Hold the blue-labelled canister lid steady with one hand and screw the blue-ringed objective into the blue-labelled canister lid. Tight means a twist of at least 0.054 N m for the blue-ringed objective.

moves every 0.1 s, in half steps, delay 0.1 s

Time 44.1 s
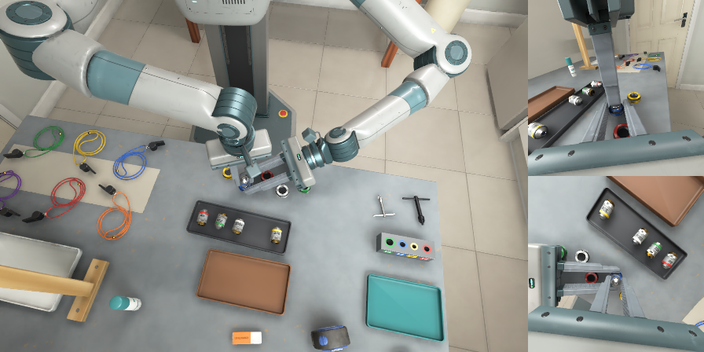C564 R487669331499600500401499484023e408583356 L487675331409533473472500596034e612634401

R498498502500642500500
R498498502500642500500
R498498502498642498500e507480503
R498498502498642500500
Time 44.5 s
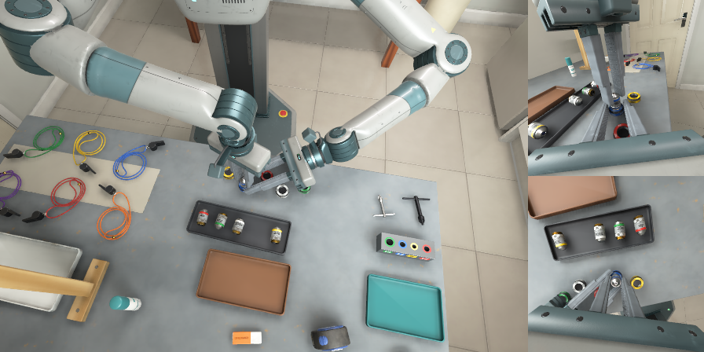C564 R487669331499600501421499562023e409581356 L487675331409533474472500596034e612634401

R498498502498642500500
R498498502500642500500
R498498500500642498500
R498498502500642498500
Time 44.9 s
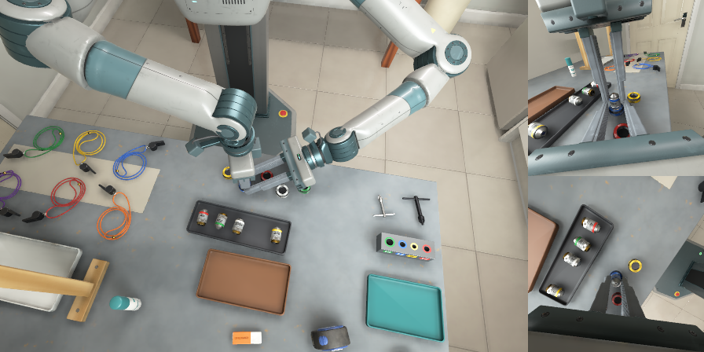C564 R487669331499600501492499600023e410577357 L487675331409533473472500596034e612634401

R498496502498642500500e509476504
R498498502498642500500
R498498502500642500500
R498498502500642500500
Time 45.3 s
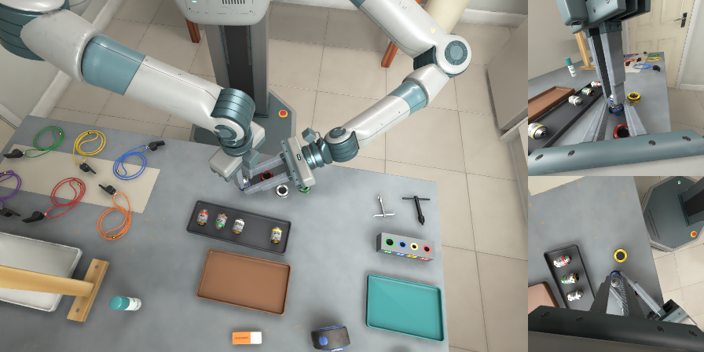C564 R487669331500600501567499574023e411573357 L487675331409533474472500596034e612634401

R498496500500642500500e520472506
R498498500500642500500
R498498502500642500500
R498498502500642500500
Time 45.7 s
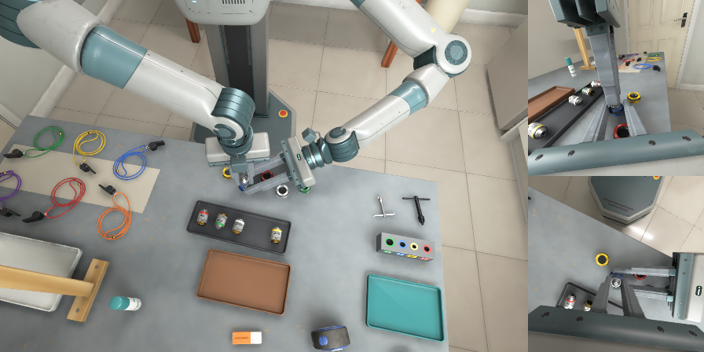C564 R487669331501600500600499501023e413568358 L487675331409533474472500596034e612634401

R498498502500642500500
R498498502500642500500e531464512
R498498502500642500500
R498496502500642500500
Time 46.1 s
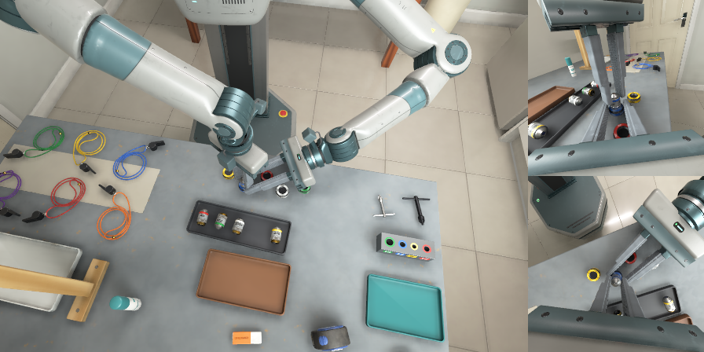C564 R487669331501600500569499427023e416563360 L487675331409533473472500596034e612634401

R498496500500636500500
R498496500500598500500
hold
hold
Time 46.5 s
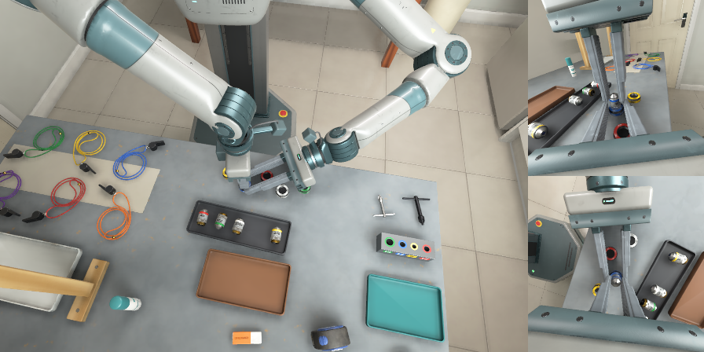C564 R487669331500600500500500400023e421556363 L487675331409533473472500596034e612634401

hold
hold
hold
R498498502498454500506
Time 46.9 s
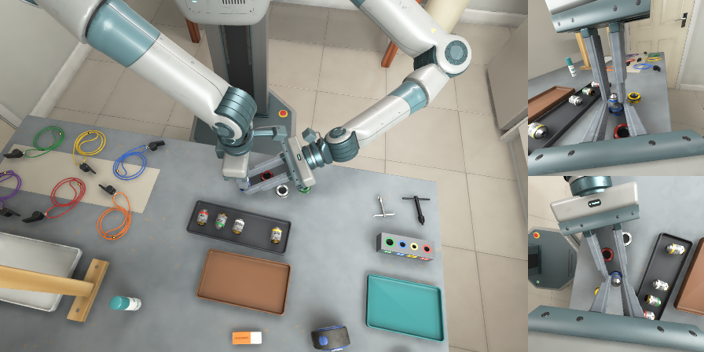C564 R487669331500600500492500400023e422556363 L487675331409533473472500596034e612634401

R498498502498408500500
R498498502498374500500
R498498502500362500500
R498498502500360500500
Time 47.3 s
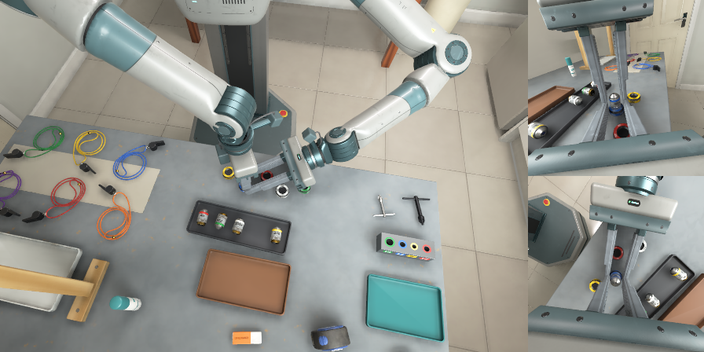C564 R487669331500600499541499409029e419559362 L487675331409533473472500596034e612634401

R498498500500358500500
R498498502498358500500
R498498502498358500500
R498498502500358500500
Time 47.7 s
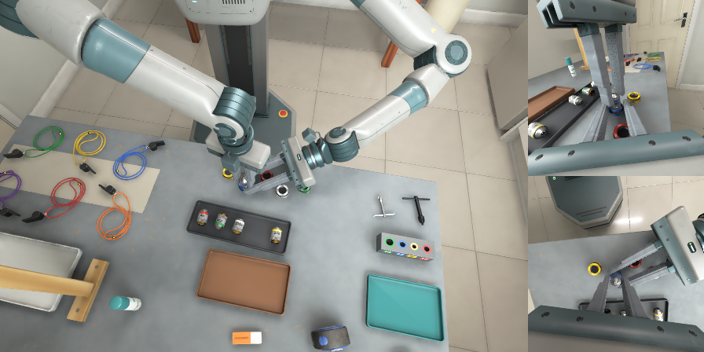C564 R487669331500600500595500468029e414565359 L487675331409533474472500596034e612634401

R498498502500358500500
R498498502500358500500e491530494
R498498502500358500500
R498498502500358500500
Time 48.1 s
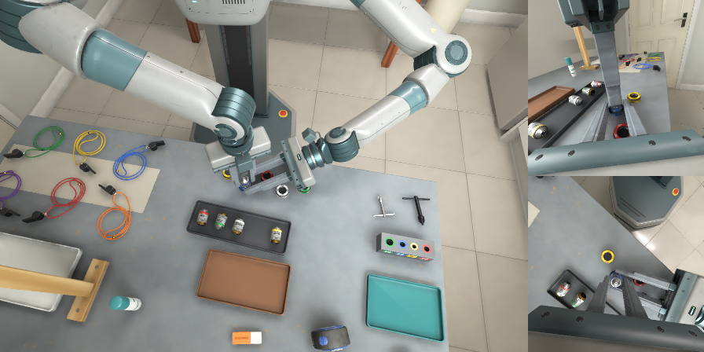C564 R487669331500600500588499547029e412571358 L487675331409533473472500596034e612634401

R498498502500358500500
R498500502500358500500
R498498502500358500500
R498498502500358500500
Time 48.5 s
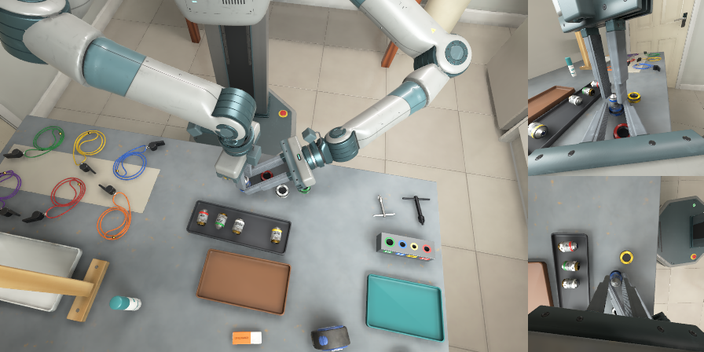C564 R487669331500600501525499597029e410575357 L487675331409533473472500596034e612634401

R498498502500358500500e497522496
R496498501500358500500
R496498503500358500500
R498498502500358500500
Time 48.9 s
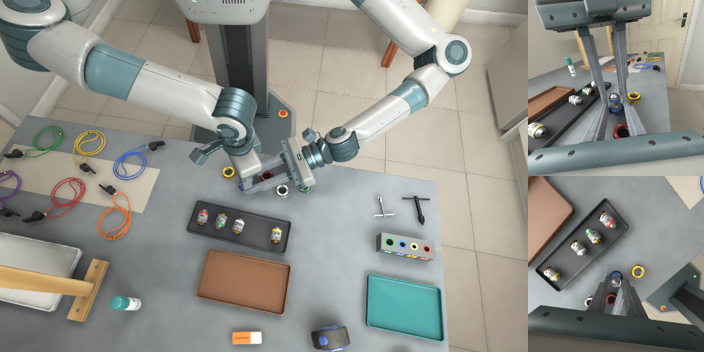C564 R487669331499600501446499584029e409579356 L487675331409533474472500596034e612634401

R498498502500358500500
R498498502500358500500e500512500
R498498502500358500500
R498498500500358500500
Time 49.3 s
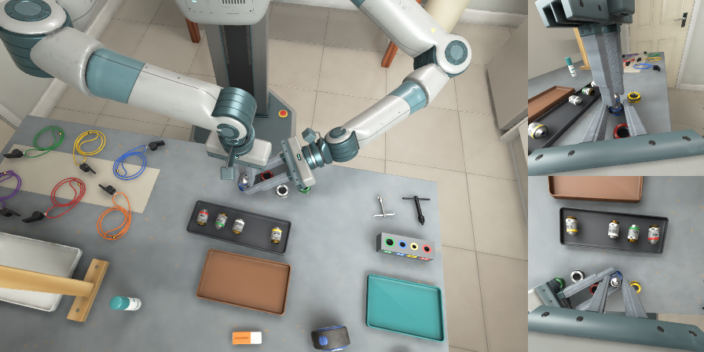C564 R487669331499600500402499518029e408582356 L487675331409533473472500596034e612634401

R498498500500358500500
R498498500500358500500
R498498502500366500500
R498498502498404500500
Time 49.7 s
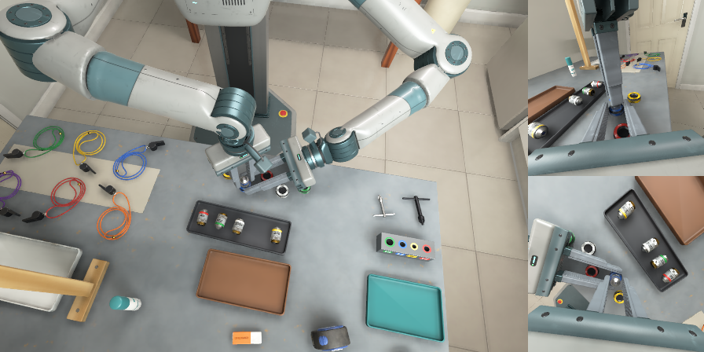C564 R487669331500600500420500440029e407584356 L487675331409533473472500596034e612634401

R498498502498456500492
R498498502500526500500e506492501
R498498502500584500500
R498498502500622500500
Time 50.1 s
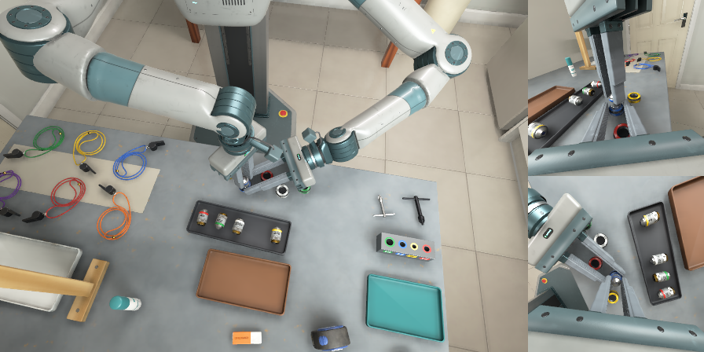C564 R487669331500600500433500426023e407585356 L487675331409533473472500596034e612634401

R498498502500636500497
R498498502500642500500
R498498502500642500500
R498498502500642500500
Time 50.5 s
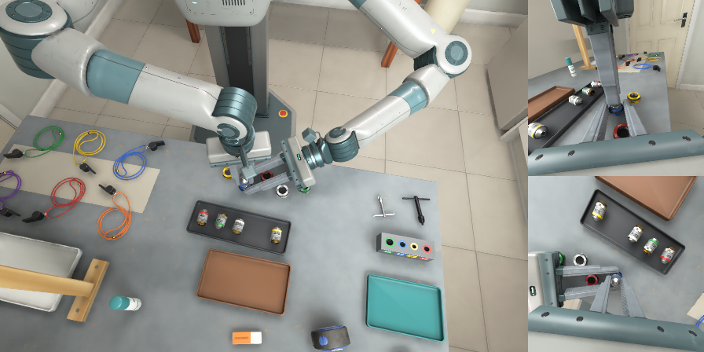C564 R487669331499600500400499494023e408583356 L487675331409533473472500596034e612634401

R498498502500642500500
R498498502500642500500
R498498502500642498500e506482501
R498498502498642498500
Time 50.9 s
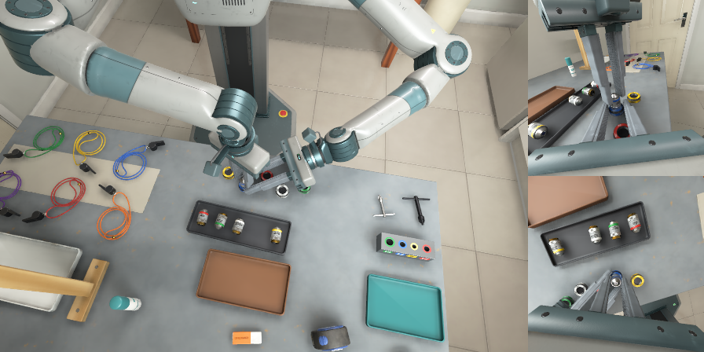C564 R487669331499600501428499569023e409581356 L487675331409533474472500596034e612634401

R498498502498642500500
R498498502500642500500
R498498502500642500500
R498498500500642500500
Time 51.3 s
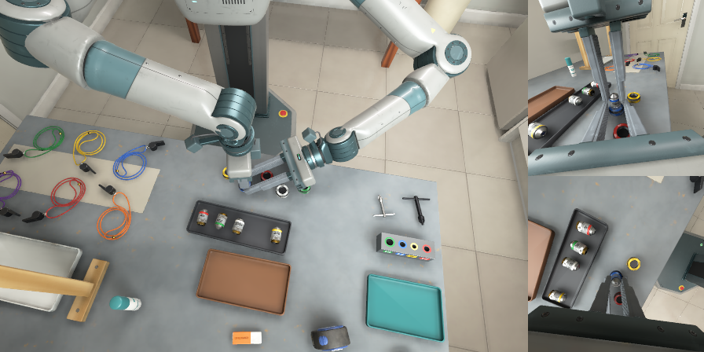C564 R487669331500600501502499600023e410577357 L487675331409533474472500596034e612634401

R498498502500642500500
R498498502500642500500e511478504
R498498502498642500500
R498498502498642500500
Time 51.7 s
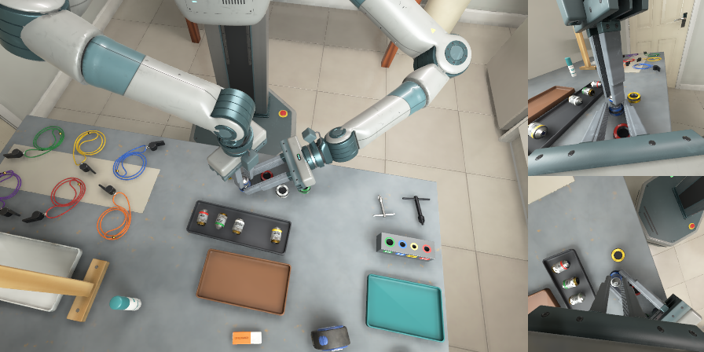C564 R487669331501600501574499567023e410574357 L487675331409533474472500596034e612634401

R498498502498642500500
R498498502500642500500e520472506
R498498500500642500500
R498498500500642500500
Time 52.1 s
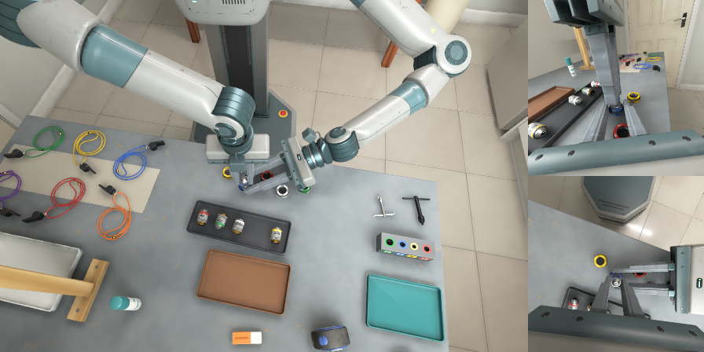C564 R487669331501600500600499491023e412569358 L487675331409533474472500596034e612634401

R498498500500642500500
R498498502500642500500
R498498502500642500500
R498498502500642500500
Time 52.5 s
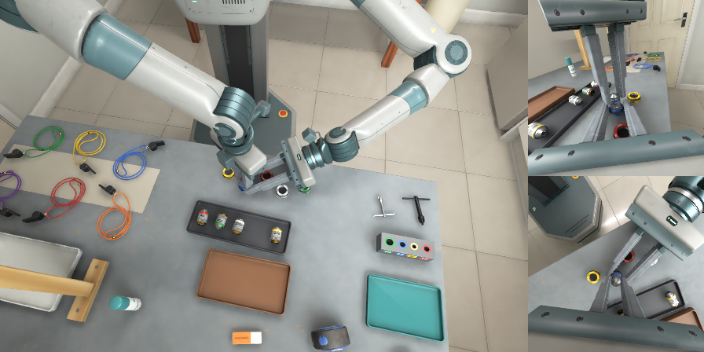C564 R487669331500600500561500421023e416563360 L487675331409533473472500596034e612634401

R498498502500634500500e536464516
R498498502500596500500
R498498500498554500500
hold
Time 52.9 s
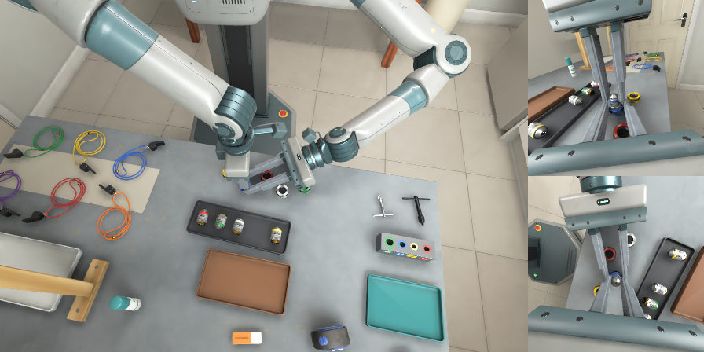C564 R487669331500600500497500400023e420557362 L487675331409533473472500596034e612634401

hold
R498498500500500500500
hold
R498498502
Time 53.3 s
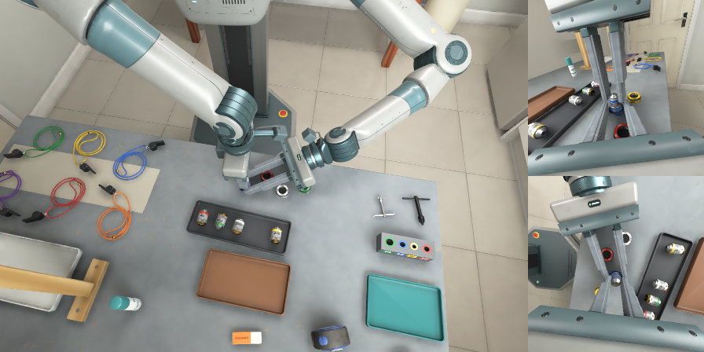C564 R487669331500600500492500400023e421556363 L487675331409533473472500596034e612634401

R498498502498476500506
R498498502498436500500
R498498502500398500500
R498498502500378500500
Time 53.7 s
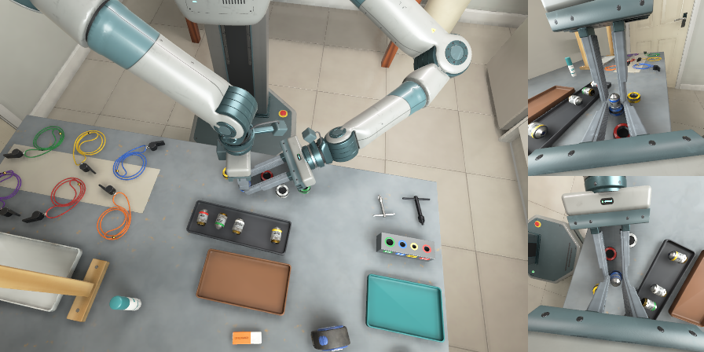C564 R487669331500600499512499401029e421557362 L487675331409533474472500596034e612634401

R498498502500370500500
R498498502500368500500
R498498502500368500500
R498498502500368500500
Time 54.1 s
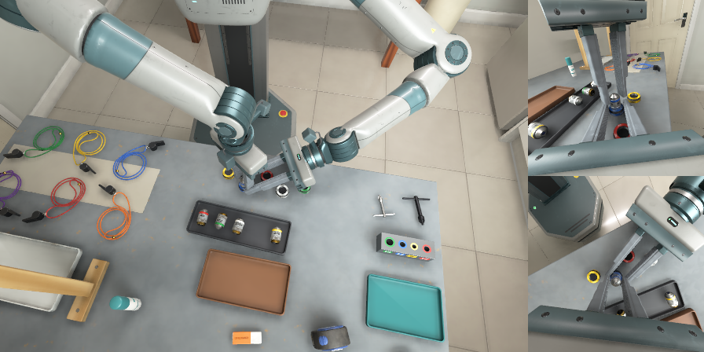C564 R487669331500600500576500435029e416563360 L487675331409533474472500596034e612634401

R498498500500368498500
R498498500500368498500
R498498502500368500500
R498498502500368500500
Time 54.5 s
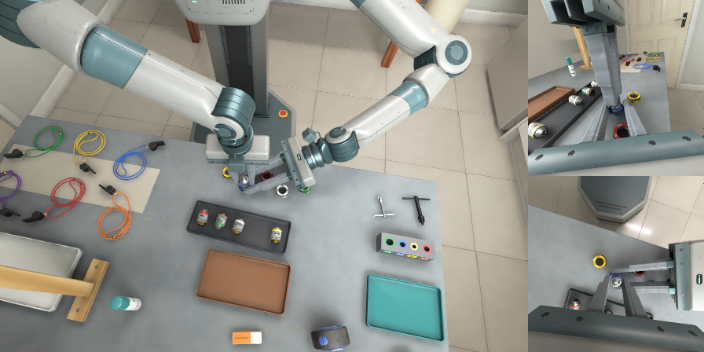C564 R487669331501600500600499506029e412569358 L487675331409533473472500596034e612634401

R498498502500368500500e493526495
R498498502500368500500
R498498502500366498500
R498498502500366500500
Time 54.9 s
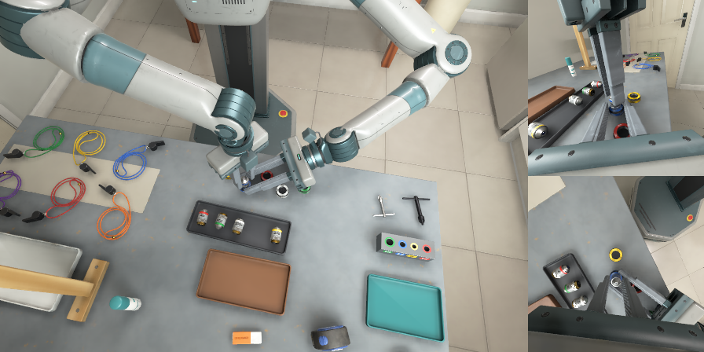C564 R487669331500600501568499574029e411573357 L487675331409533473472500596034e612634401

R498498502500368500500
R498500502500368500500
R498498502500368500500
R498498502500368500500e498516498
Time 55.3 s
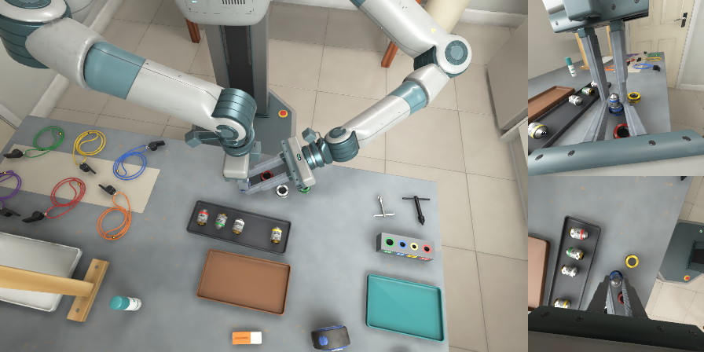C564 R487669331500600501497499600029e410578357 L487675331409533474472500596034e612634401

R498498502500368500500
R498498502500368500500
R498498502500390500500
R496498501500430500500
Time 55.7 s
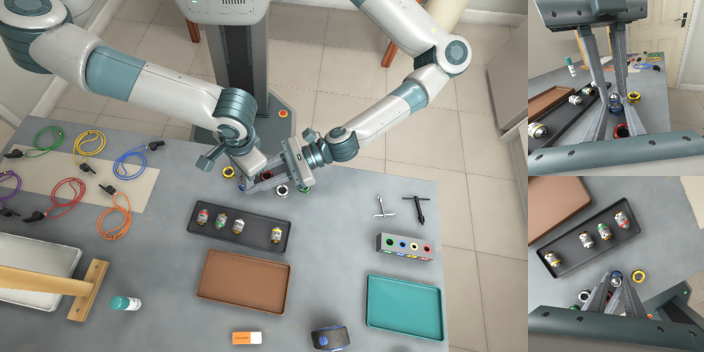C564 R487669331499600501429499570029e409580356 L487675331409533474472500596034e612634401

R498498502500492500490
R498498502500558500500
R498498502500606498500e504488501
R498498502500630498500
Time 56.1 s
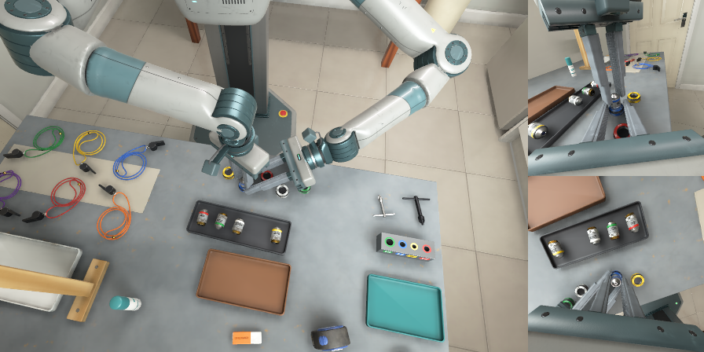C564 R487669331499600501429499570023e409581356 L487675331409533474472500596034e612634401

R498498502500638500500
R498498502500638500500
R498498502500640500500
R498498502500640500500e509482502
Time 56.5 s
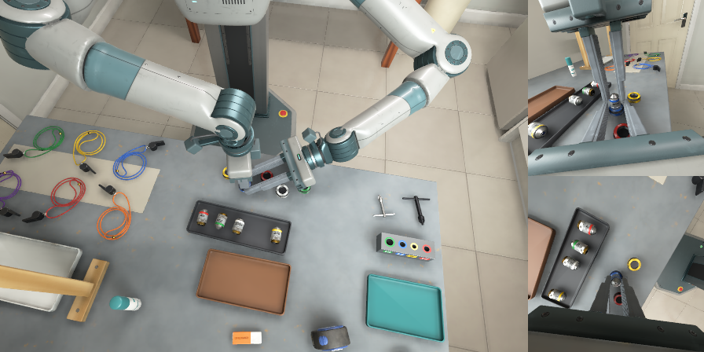C564 R487669331500600501499499600023e409578357 L487675331409533473472500596034e612634401

R498498502500640500500
R500498502500640500500
R500498502498640500500
R500498502498640500500e515476505
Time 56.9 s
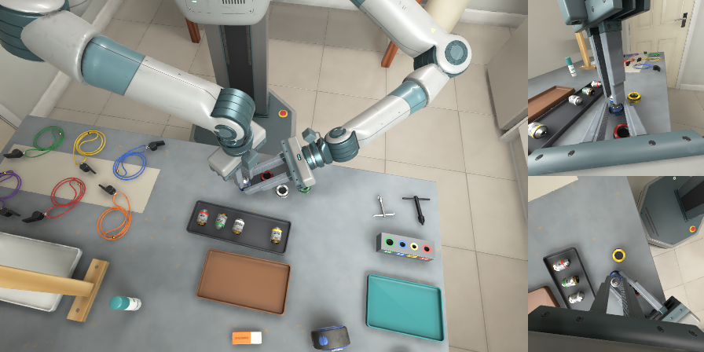C564 R487669331500600501572499569023e410574357 L487675331409533473472500596034e612634401

R498498500500626500500
R498498500500604500500
R498498500500584500500
R498498500500572500500
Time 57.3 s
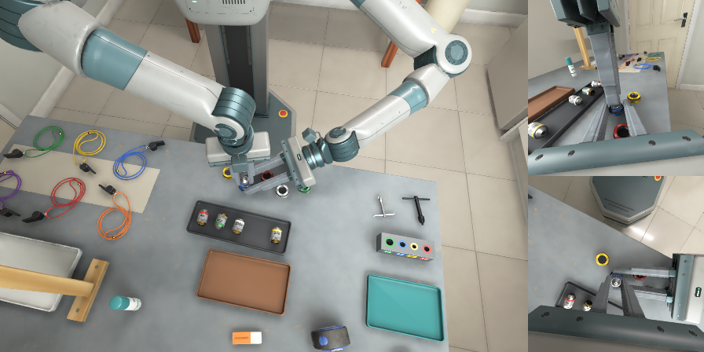C564 R487669331500600500600499507023e412570358 L487675331409533473472500596034e612634401

R498498500500568500500
R498498502498566500500
R498498502498566500500e513482506
R498498502498566500500
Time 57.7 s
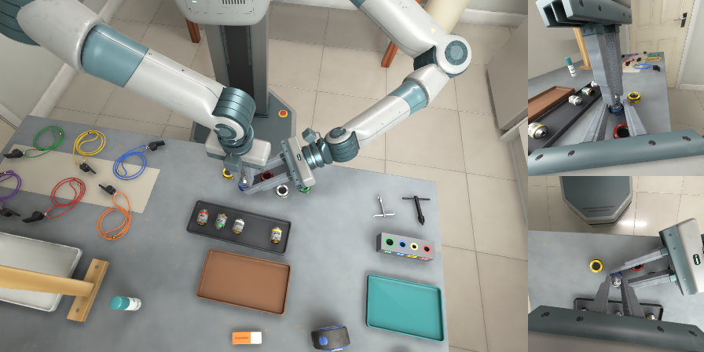C564 R487669331500600500595500468023e413568359 L487675331409533474472500596034e612634401

R498498502500566500500
R498498502500566498500
R498498500500556498500
hold
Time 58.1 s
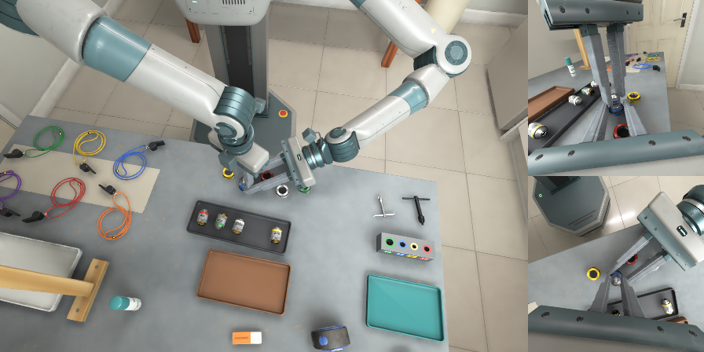C564 R487669331500600499576499435024e415565359 L487675331409533474472500596034e612634401

R498498502500516500500
hold
hold
hold
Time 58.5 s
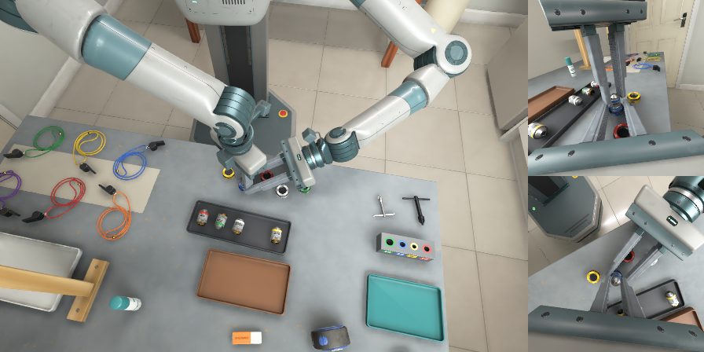C564 R487669331500600499569499427023e415564360 L487675331409533474472500596034e612634401

R498498502500500500513
hold
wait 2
R498494502 L498498502500500500510
R498480502
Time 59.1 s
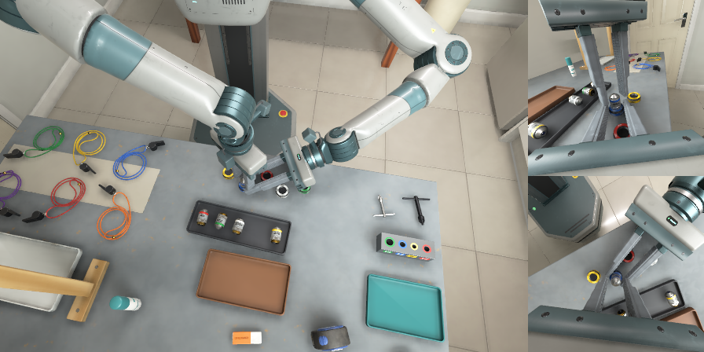C564 R487669331500600500569500427036e415564360 L487675331409533473472500596034e612634401

R498462502500500500513 L500496502
R498436502 L511490506
R498416502500500500522 L526484509500500500513
R498404502 L540472515
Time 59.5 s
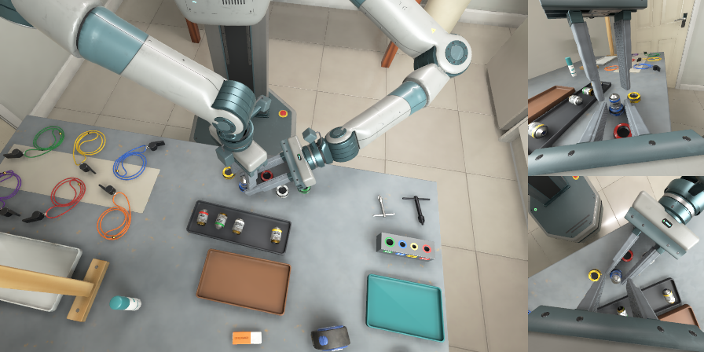C564 R487664331500600500569500427049e415561361 L487674331409533474472500596044e612634401

R498404502500500500507 L548460517500500500508
R498416502 L550440519
R498434502 L550428517500500500505
R498460502 L541428514
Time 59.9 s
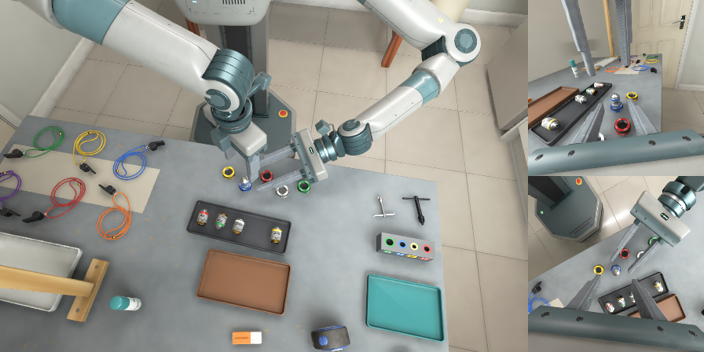C564 R487649331500600499569499427070e413553364 L495669333409533473472500596055e617630407

L531444512
L518464509
hold
L501492504
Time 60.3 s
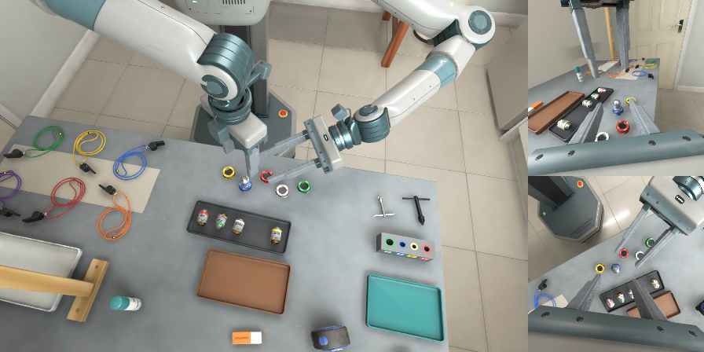C564 R487644331500600500569500427070e412550364 L501659335409533473472500596060e622623411

hold
hold
hold
hold
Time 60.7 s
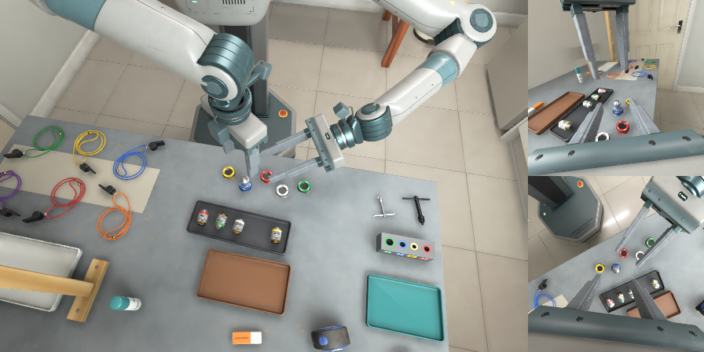C564 R487644331500600500569500427070e413550364 L501658335409533473472500596060e622623412

hold
R496498503
hold
hold
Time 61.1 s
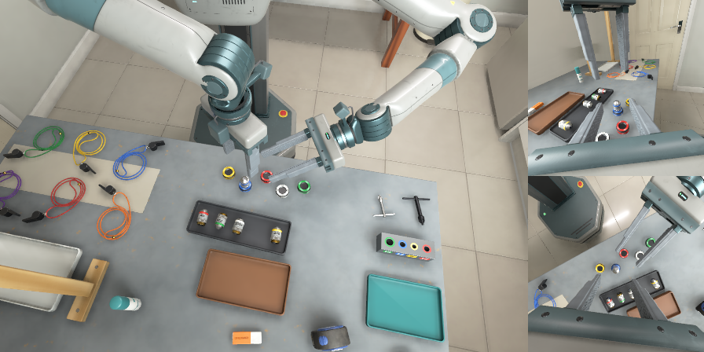C564 R487644331500600500569500427070e413551364 L501658335409533473472500596060e622623412

done
